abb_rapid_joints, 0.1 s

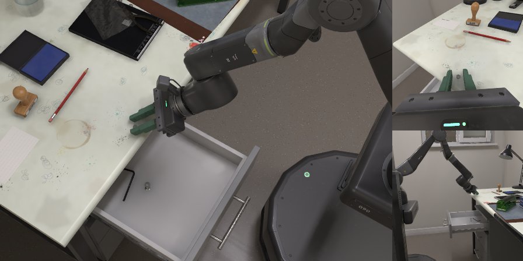R joints 79 55 81 108 23 54, 287 -624 277, 50 -64 -58, -79 -62 0, 26. Torso joints 369. Camera 692 -268 1243, -43 -21 -88, -51 86 5
MoveAbsJ [78.9,55.1,81.0,108.1,22.8,54.1], vmax, fine, tool0;
g_MoveTo 25.6;
Set_torso [368.8];

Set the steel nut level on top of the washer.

MoveAbsJ [78.7,55.0,80.8,106.7,22.2,55.4], vmax, fine, tool0;
g_MoveTo 8.6;
